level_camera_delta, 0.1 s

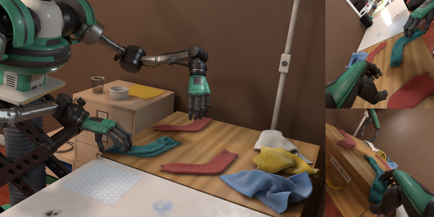R -118 493 990, 41 91 -5, 90 -41 -12, 70, tips 15 5 124, 21 89 125, 4 90 125, -13 88 122, -27 87 110. L 131 408 1139, 1 100 0, 1 0 100, 42, tips 15 -18 124, 21 -75 125, 4 -75 126, -13 -76 122, -27 -78 109. Base. Camera 670, 2 33 94, 100 -7 0

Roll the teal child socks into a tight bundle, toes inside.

R502499499500500502495t500505500i500497500m500498500r500496500l499499499 L500500500500500500501t500500500i500499500m500500500r500499500l500499500 B500500500
